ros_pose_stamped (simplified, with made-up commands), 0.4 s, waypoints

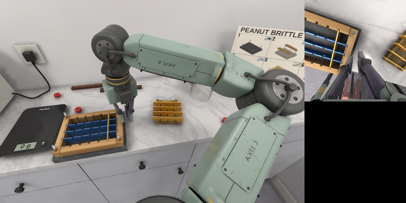R 546 151 80, 0 0 -100, 61 -79 0, 13. Base. Head 9 43. Camera 238 12 449, 73 11 -68, 15 -99 0
pose: {position: {x: 0.5462, y: 0.1514, z: 0.0801}, orientation: {x: -0.946, y: -0.324, z: 0.000, w: 0.002}}
gripper: {position: 0.0130}
base: {forward: 0.0000, left: 0.0000, turn_left: 0.000}
head: {pan: 0.149, tilt: 0.746}

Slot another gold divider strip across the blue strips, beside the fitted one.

pose: {position: {x: 0.5787, y: 0.0741, z: 0.0801}, orientation: {x: -0.802, y: -0.598, z: 0.001, w: -0.001}}
